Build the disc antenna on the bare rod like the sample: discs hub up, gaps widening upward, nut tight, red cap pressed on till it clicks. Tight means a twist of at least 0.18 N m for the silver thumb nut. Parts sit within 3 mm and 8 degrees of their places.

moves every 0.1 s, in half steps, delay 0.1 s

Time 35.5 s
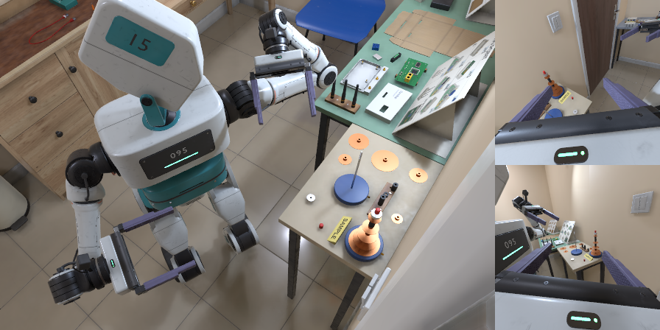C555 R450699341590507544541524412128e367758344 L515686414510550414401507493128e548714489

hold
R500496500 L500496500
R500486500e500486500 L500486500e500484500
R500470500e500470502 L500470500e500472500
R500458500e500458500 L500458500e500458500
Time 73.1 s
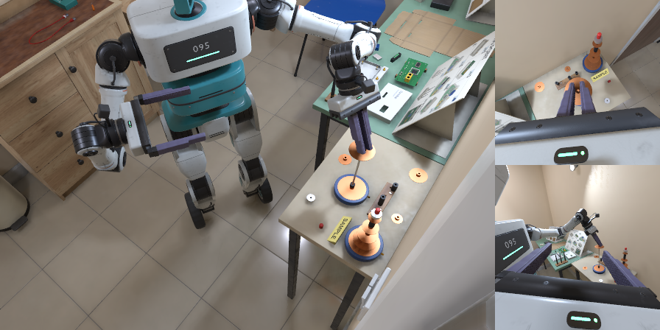C555 R459669410594507532530524408128e377728423 L567709403526586456413500450013e578686493

hold
hold
L502504500
L504510501
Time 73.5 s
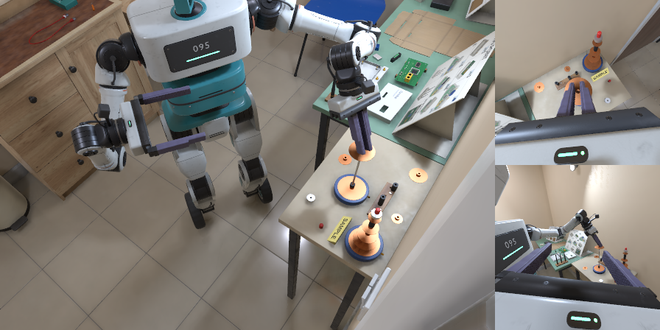C555 R459668410594507532530524408128e377728423 L567709403525586455413500451013e579686494

L502514500
L500514500
L500510500
hold
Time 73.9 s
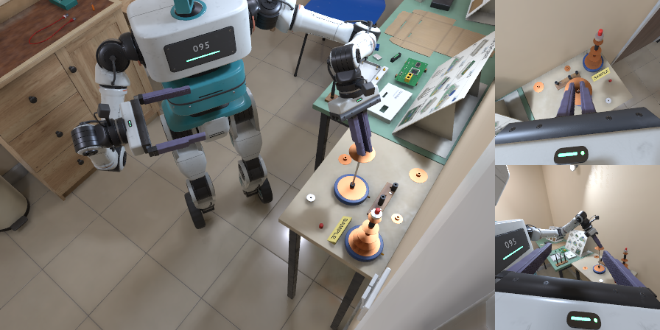C555 R459668410594507532530524408128e377728423 L568712403525586455413500451013e579687495

hold
hold
L500538500
L500576500
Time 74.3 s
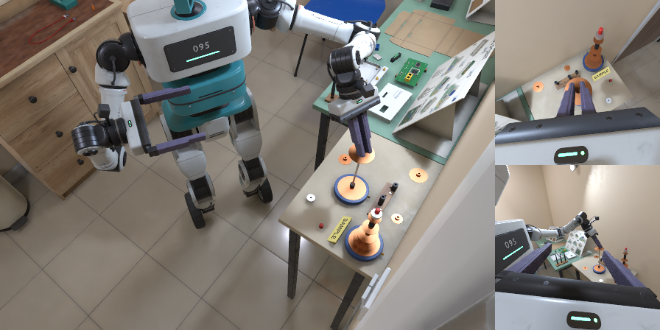C555 R459668410594507532530524408128e377728423 L568715403525586455413500451013e579688496

L502592500
L502588500
L500590500
L500590500
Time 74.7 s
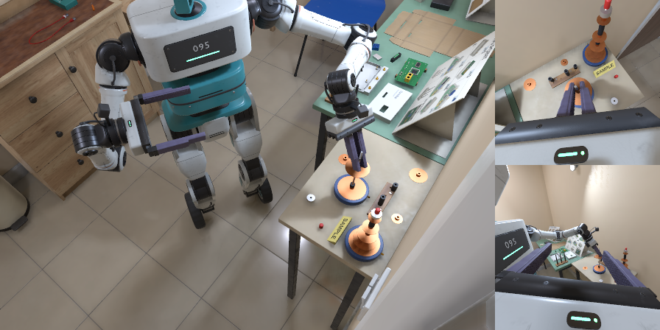C555 R459668410594507532530524408128e377728423 L568733403525586455413500451013e578693501

L502590500500500500500
L502584500
L500558500
L500530500500500500519
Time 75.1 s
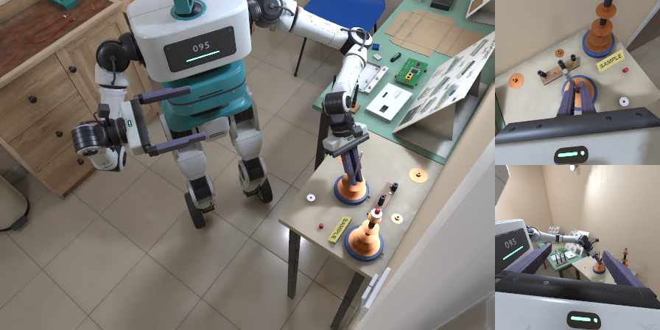C555 R459668410594507532530524408128e377728423 L568752403526586455413500451013e576700504

hold
hold
L500502500
hold
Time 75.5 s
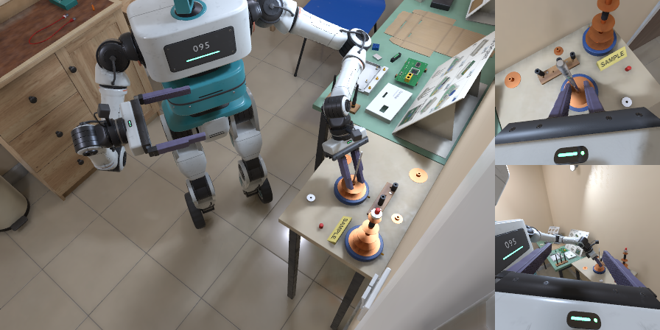C555 R459668410594507532530524408128e377728423 L568754403526586455413500450032e576700504

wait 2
L485480528
L475460555500502500503
L490450569498512500500
L517450568496522499500
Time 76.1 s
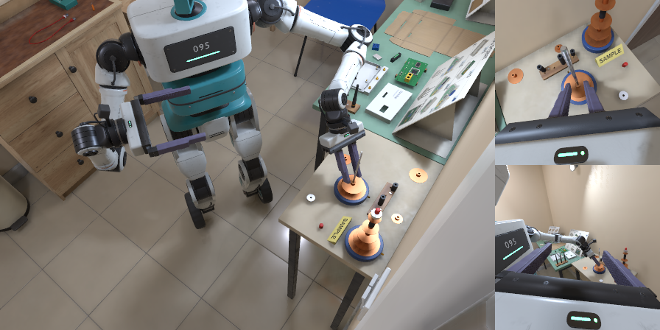C555 R459668410594507532530524408128e377728423 L565749409525586455413500451032e577697509

L538454549498530500500
L550456519498536502500
L559460476496536501500
L562466444494536501500
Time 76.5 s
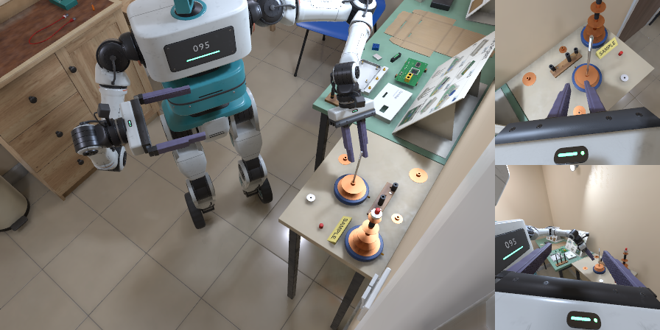C555 R459668410594507532530524408128e377728423 L572739419516584449404500470035e581681526

L559476429494536501500
L553484426494536499500
L537500423494536497500
L522520420494536497500e492538417
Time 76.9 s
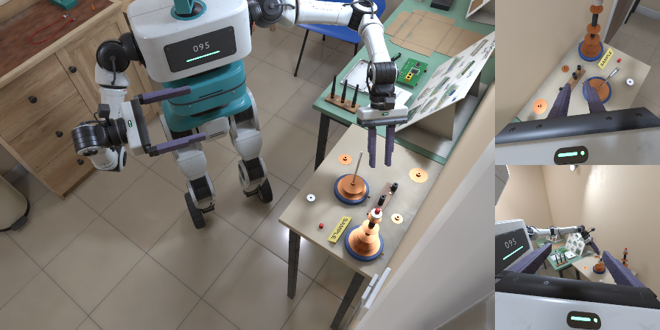C555 R459668410594507532530524408128e377728423 L584734405500582443400498497035e581685518

L499544421496532497500
L482562424496530497500
L470572428496528497500
L470568438496524497500
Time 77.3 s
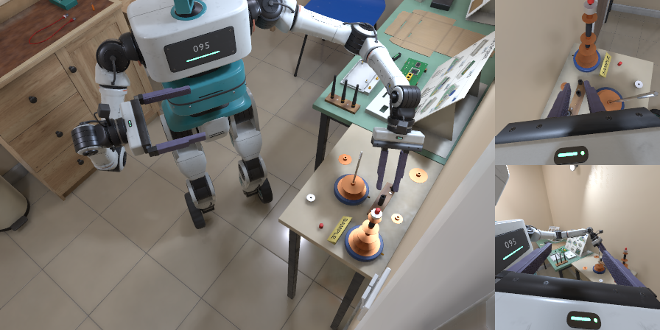C555 R459668410594507532530524408128e377728423 L584743386484580442403499525035e576696495

L480544462496514497500
hold
hold
L500502502500500500500
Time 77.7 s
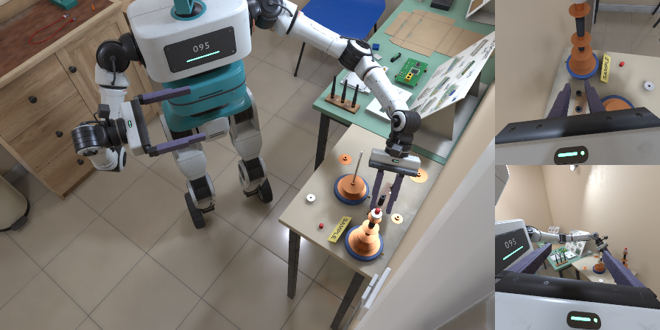C555 R459668410594507532530524408128e377728423 L581751379479579442406500534035e573698490

hold
hold
L500524500
L500546500
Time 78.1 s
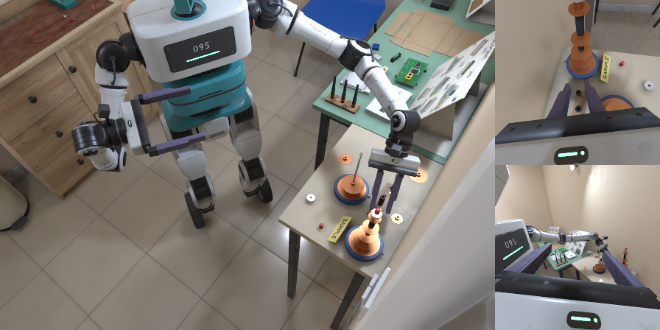C555 R459668410594507532530524408128e377728423 L581751379479579442406500534035e573699490

L500546500
L502530500
L500514500
hold
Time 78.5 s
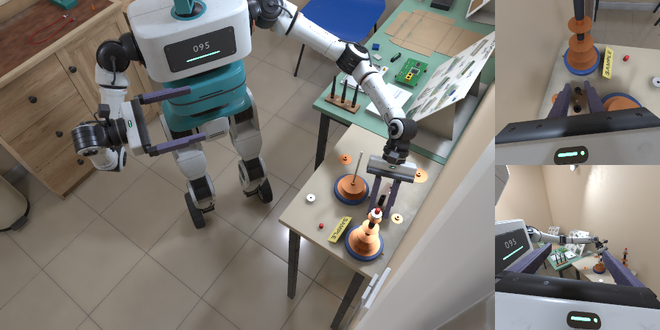C555 R459668410594507532530524408128e377728423 L581760379479579442406500534035e572702489

L500500500
L502500500500500500465
hold
hold
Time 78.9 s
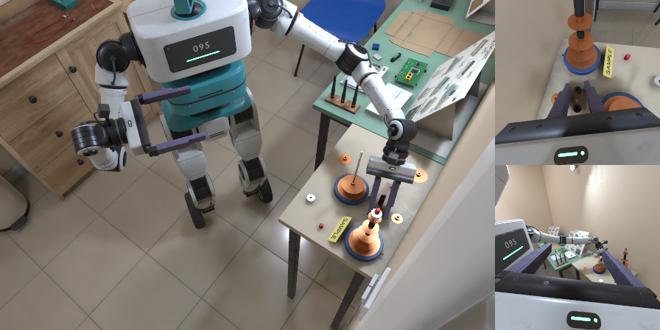C555 R459668410594507532530524408128e377728423 L581760379479579442406500534035e571702489

hold
hold
hold
hold
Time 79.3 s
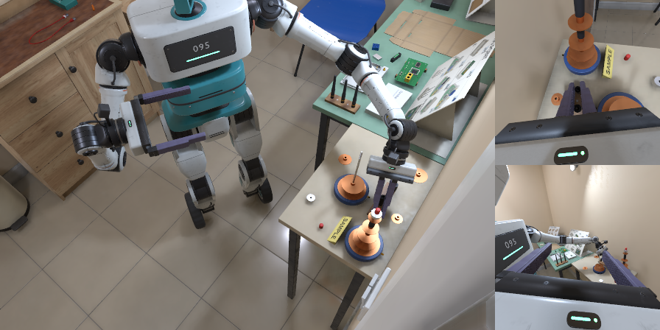C555 R459668410594507532530524408128e377728423 L581760379479579442406500534014e571702489

hold
L500470500
L500442500
L500430500
L500430502502500500500
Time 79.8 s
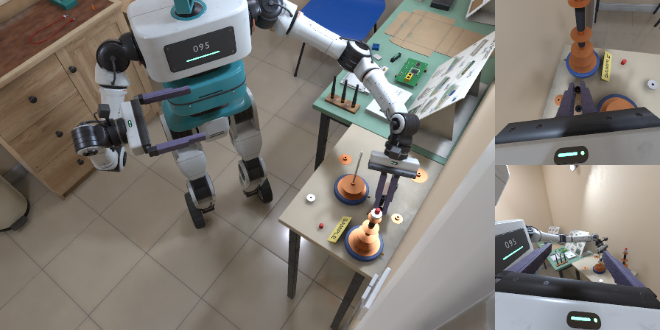C555 R459668410594507532530524408128e377728423 L581750379480579442406500534014e574698490

L505422509502488500500
L508414515500476500500
L511408520500470500500
L512406522500468500500
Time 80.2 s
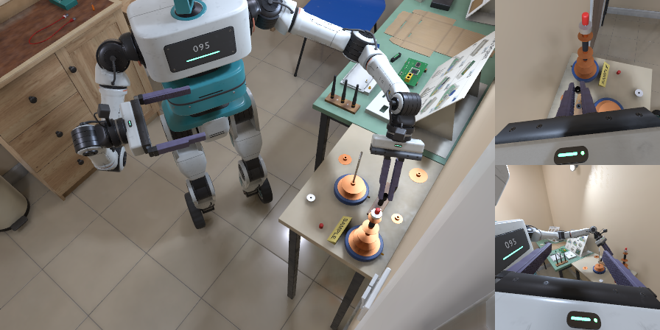C555 R459668410594507532530524408128e377728423 L582734381487579440402501522014e577693494

L510410524500466500500
L504416527500466502500
L490428533500466502500
L475444538502466500500
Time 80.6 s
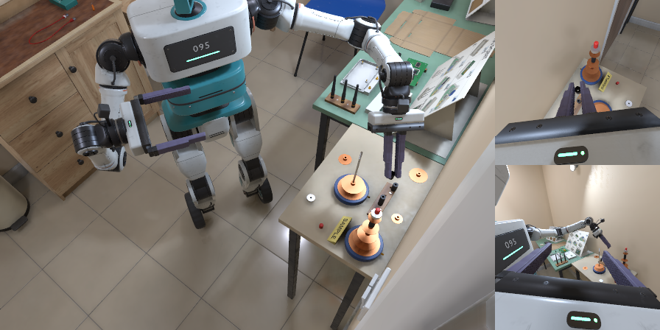C555 R459668410594507532530524408128e377728423 L584715387502579439400500496014e580686500

L460460544502466500500
L447472550500466500500
L438482554500466500500
L436488552502470502500
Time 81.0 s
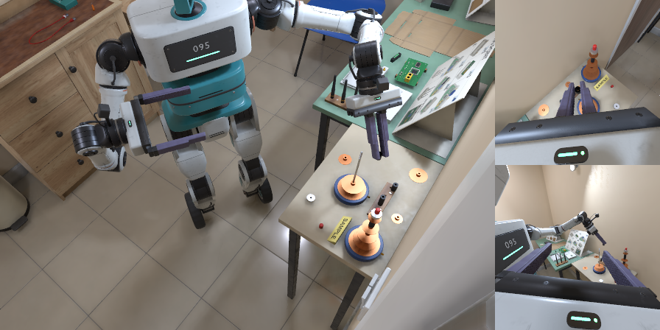C555 R459668410594507533530524408128e377728423 L574707398519579441404501471014e581682504

L460502532502482502500
L486516512
hold
hold
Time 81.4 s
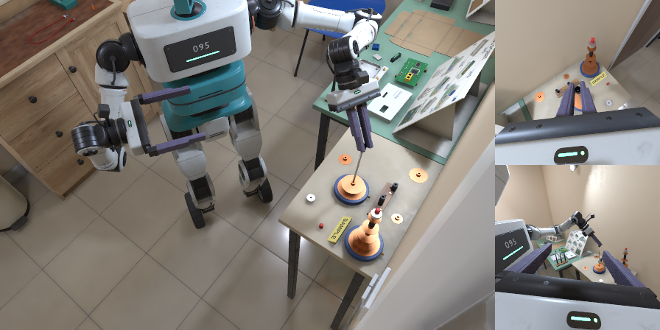C555 R459668410594507532530524408128e377728423 L567707404524579444408500460014e581682504

hold
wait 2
L500506500
L500512500
L500516500
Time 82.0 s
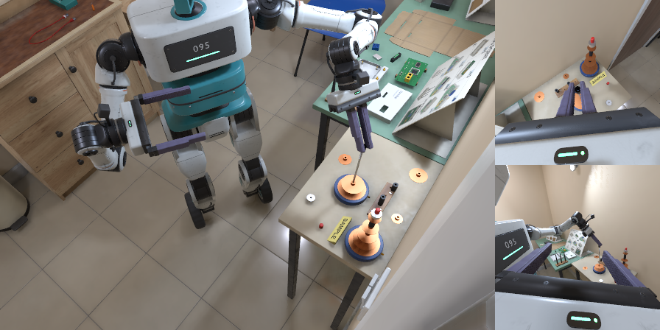C555 R459668410594507532530524408128e377728423 L567708404524579444408500460014e581683504

L500514500
L500508500
hold
L500502500
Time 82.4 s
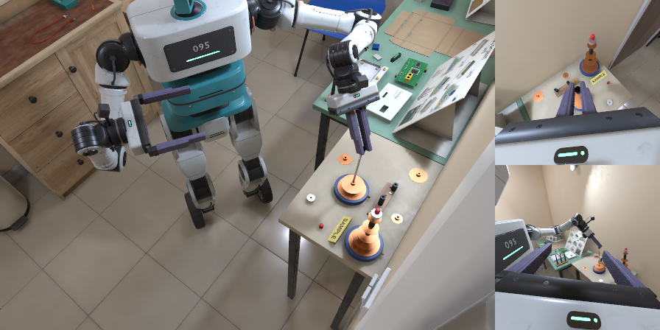C555 R459668410594507532530524408128e377728423 L567710404524579444408500460014e581683505

hold
L500506500
L500534500
L500568500
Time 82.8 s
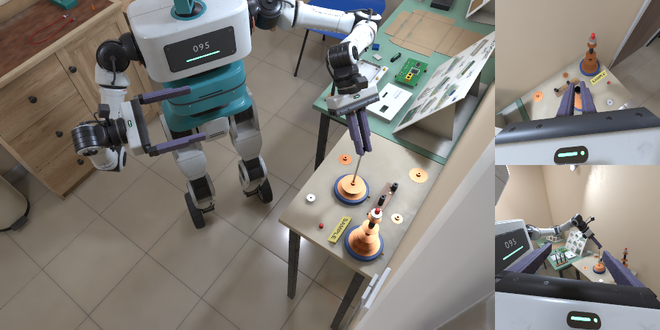C555 R459668410594507532530524408128e377728423 L567714404524579444408500460014e581684506

L502584500
L502584500
L500584500
L500584500500498498500
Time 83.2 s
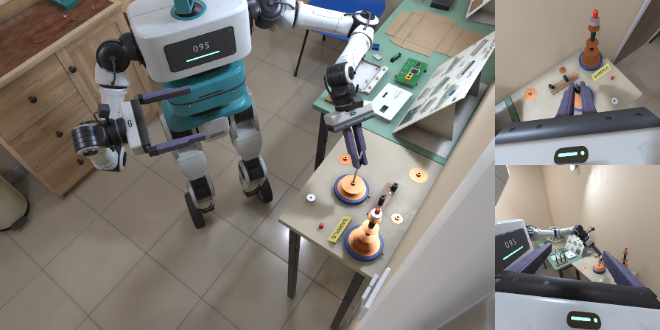C555 R459668410594507532530524408128e377728423 L567730404524579444408500460014e581688509

L500582500
L500578500
L500556500
L500528500500500500520
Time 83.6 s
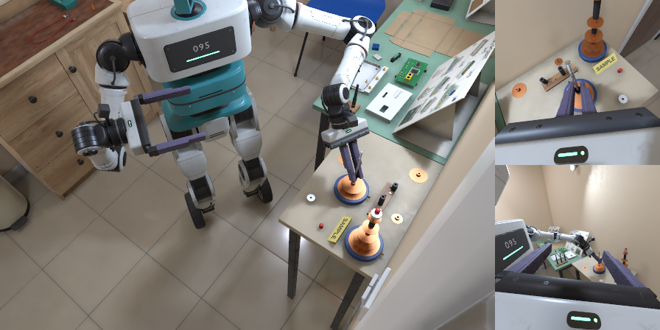C555 R459668410594507532530524408128e377728423 L567747404525579444408500460014e579693511

hold
L500502500
hold
hold
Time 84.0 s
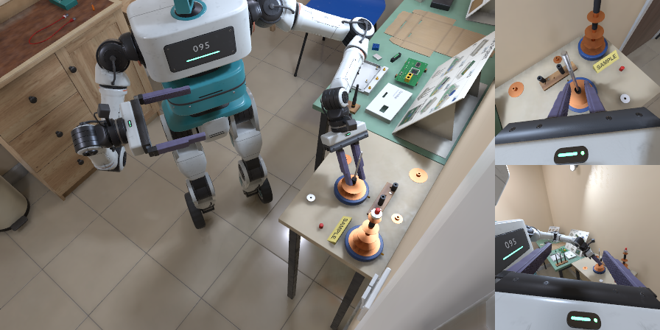C555 R459668410594507532530524408128e377728423 L567749404525579444409501460034e579695511

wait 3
L487482528
L482466556500500500497
L509478568500498500500
L544500566500496502500
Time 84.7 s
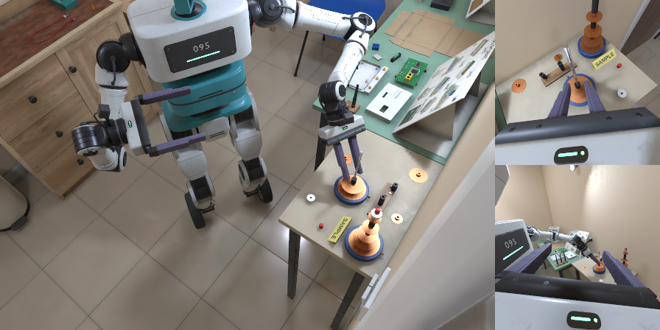C555 R459668410594507532530524408128e377728423 L565745409525579444409500460034e580691516

L573518549500492502500
L588524529500488500500
L594526506502486500500
L599526492502482500500
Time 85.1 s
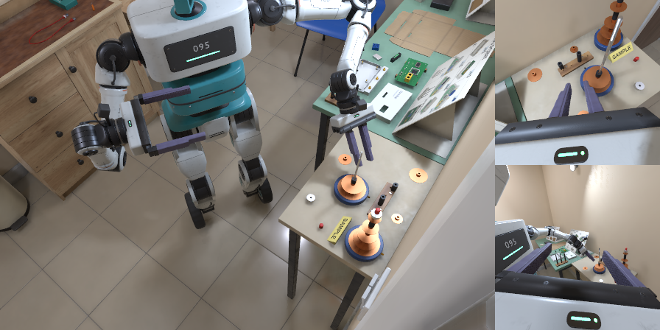C555 R459668410594507532530524408128e377728423 L579748420528579445411500454031e581681528

L600524487500482500500
L598524486500482500500e502514476
L599522488500482498500
L599518488500484498500
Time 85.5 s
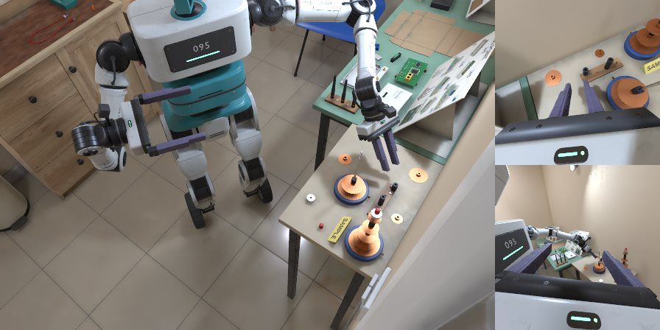C555 R459668410594507532530524408128e377728423 L601753418534580450418499443031e581684525

L598516494500488500500
L592514497498490500500
L557508500
L518502499500498498500
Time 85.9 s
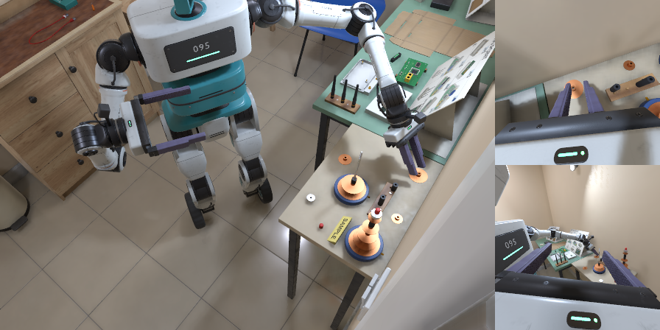C555 R459668410594507532530524408128e377728423 L622757416539580454424499435031e581688519

L502498500
hold
L500504500
L500520500
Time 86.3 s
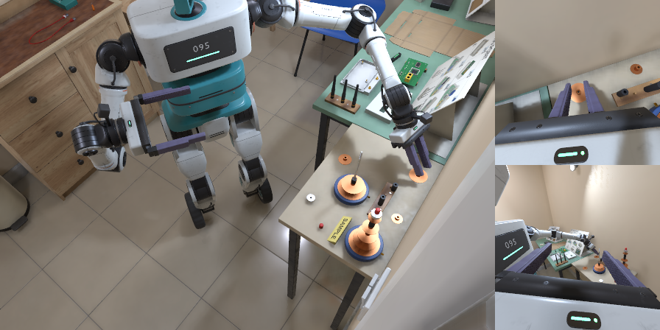C555 R459668410594507532530524408128e377728423 L624757416540579454424500435031e580688518

L500536500
L500532500
L500520500
hold
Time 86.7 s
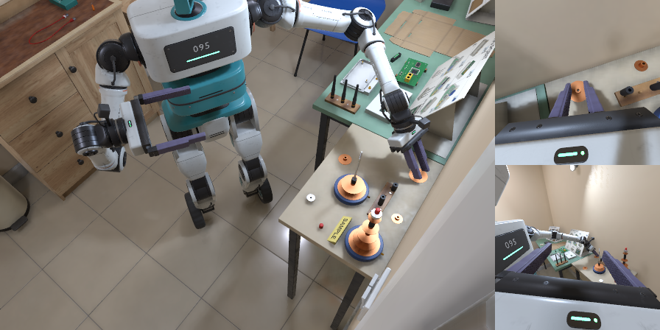C555 R459668410594507532530524408128e377728423 L625763416540580454424500434031e580690517

L500502500
hold
L500500500500498500469
hold
hold
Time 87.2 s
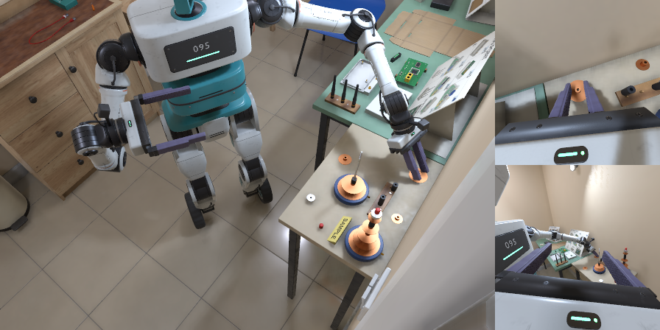C555 R459668410594507532530524408128e377728423 L625764416540579454425500434031e580691517

hold
hold
hold
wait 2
L500468500
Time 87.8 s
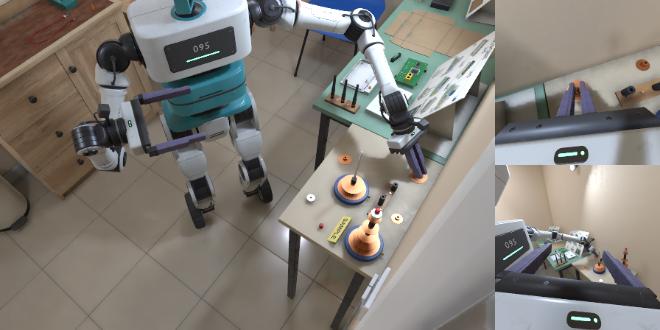C555 R459668410594507532530524408128e377728423 L625764416540579454425500434013e580691517

L496436499500502500500
L476422496500504500500
L453424490500506500500
L438424485500508500500
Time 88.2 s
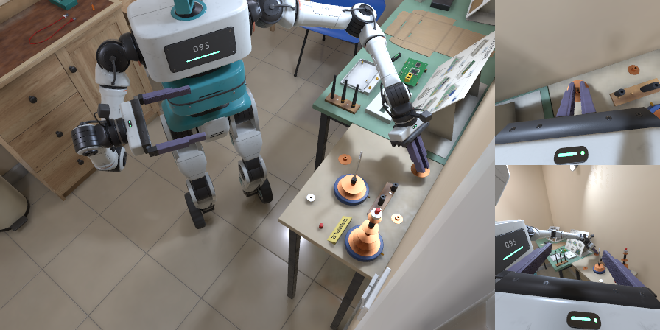C555 R459668410594507532530524408128e377728423 L622753415540579454424500435013e581687519

L430424484500508500500
L428426484500508500500
L428426484500508502500
L427426486500510502500
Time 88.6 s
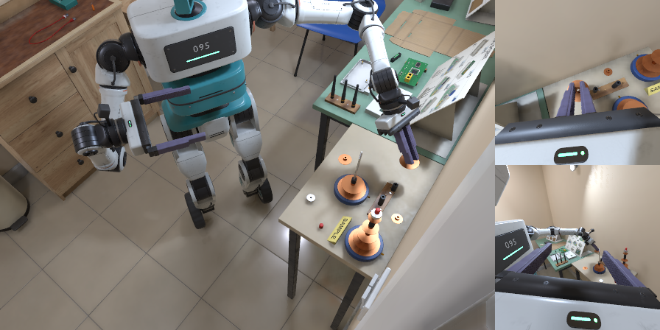C555 R459668410594507532530524408128e377728423 L606735412537579451420500440013e582682520

L427426486502510500500
L426426483502508500500
L426426481500508502500
L426426483500510502500e501492458
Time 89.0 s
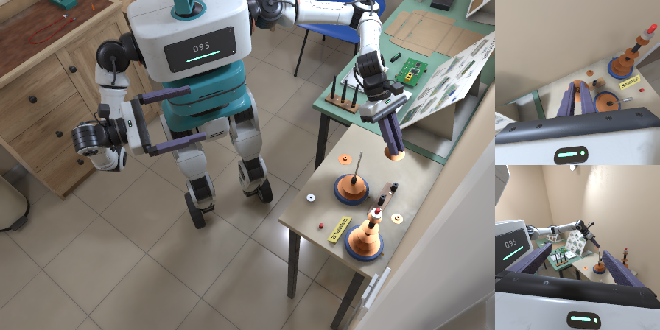C555 R459668410594507532530524408128e377728423 L592720410534579449417500445013e582682516

L424432483500510500500
L415460477
L413488475500502500500
L444508482
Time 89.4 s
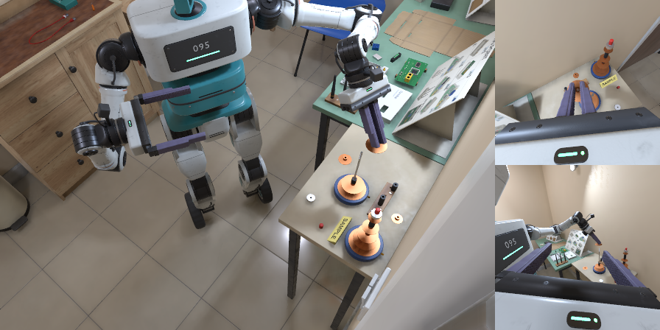C555 R459668410594507532530524408128e377728423 L575707406531579447413500450013e582682505

L483516495
L500512500
hold
L500502500
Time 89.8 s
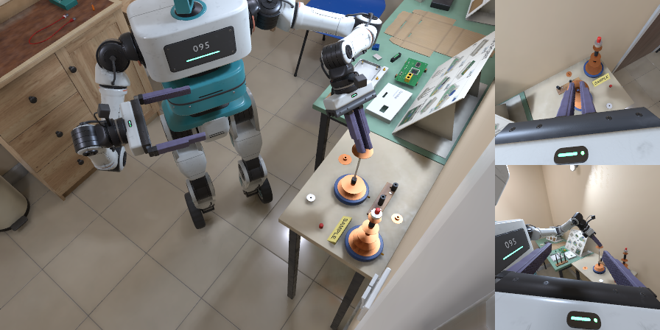C555 R459668410594507532530524408128e377728423 L568709404531579447413500450013e581684500

hold
hold
L500504500
L500510500
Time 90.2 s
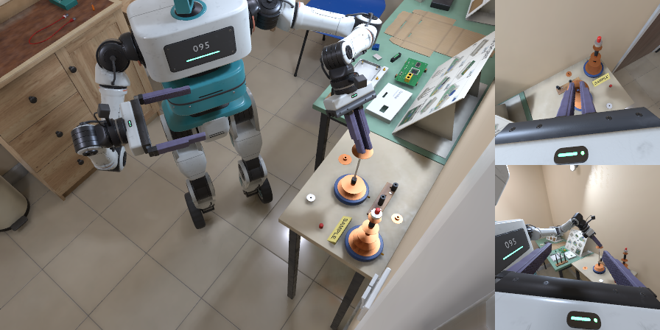C555 R459668410594507532530524408128e377728423 L568709404531579447413500450013e581684501

L500514500
L500514502
hold
L500504498
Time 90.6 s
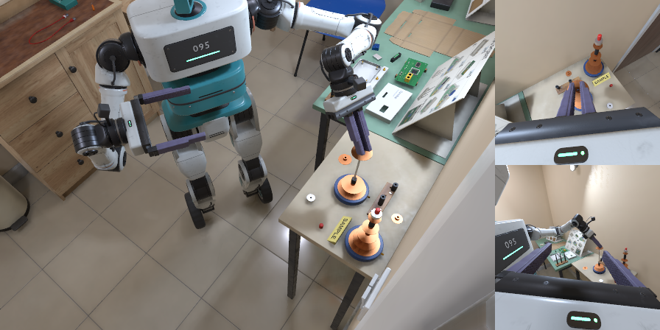C555 R459668410594507532530524408128e377728423 L567712404531579447413500450013e581684502

hold
L500500500
L500506500
L500540500
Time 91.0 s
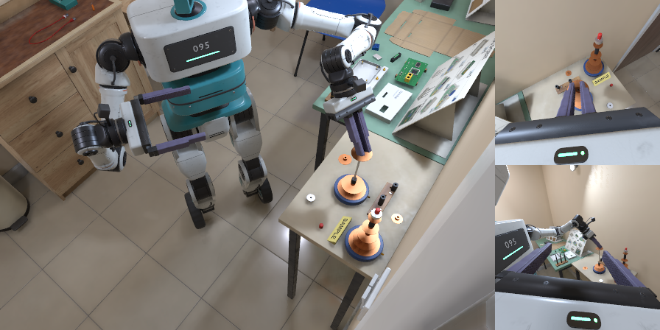C555 R459668410594507532530524408128e377728423 L567712404531579447413500450013e581685502

L500576500
L500596500
L502596500
L500596500
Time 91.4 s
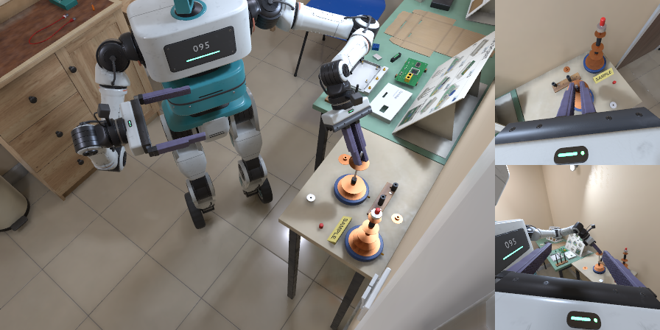C555 R459668410594507532530524408128e377728423 L567729404530579447413500450013e580690506

L500590500
L500560500
L500528502500500500519
L500510502
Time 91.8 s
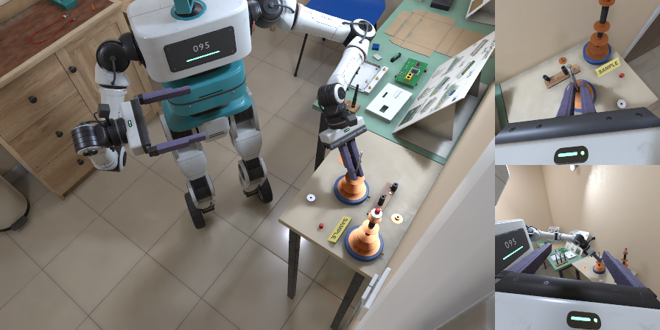C555 R459668410594507532530524408128e377728423 L567744404530579447413500450013e578694508

L500504500
hold
hold
hold
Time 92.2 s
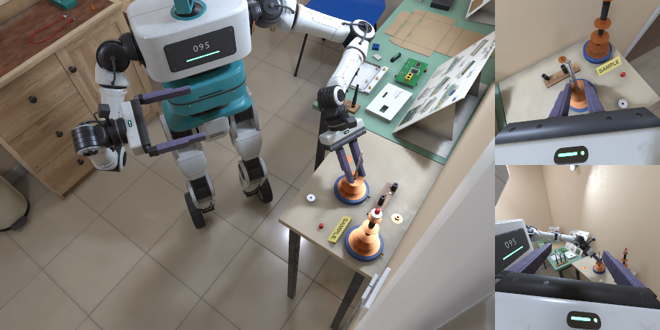C555 R459668410594507532530524408128e377728423 L568745404531579447413500450032e578695508

hold
L486482524
L477466549500500500503e513468533
L499470565500496500500
L529484568502490500500
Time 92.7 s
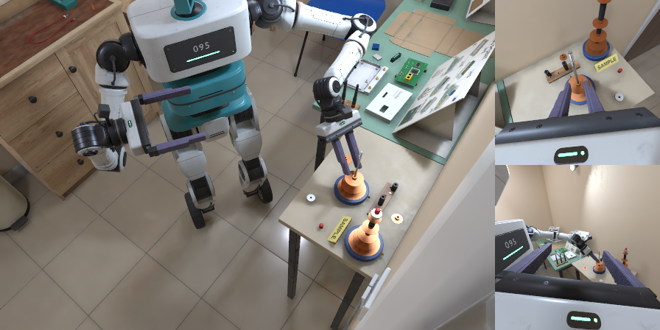C555 R459668410594507532530524408128e377728423 L565741411531579447413500450032e580692511

L558500552502486502500
L577512527502486502500
L581522491502488500500
L574526460502490500500
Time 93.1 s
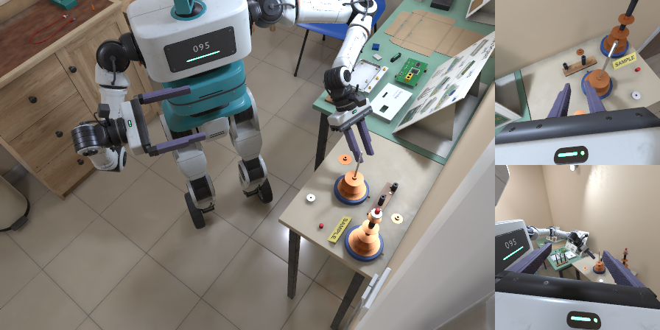C555 R459668410594507532530524408128e377728423 L578741419535580451419500442035e581683523

L570528445500492500500
L571526443500492500500
L570526445500492500500
L564524448500494500500
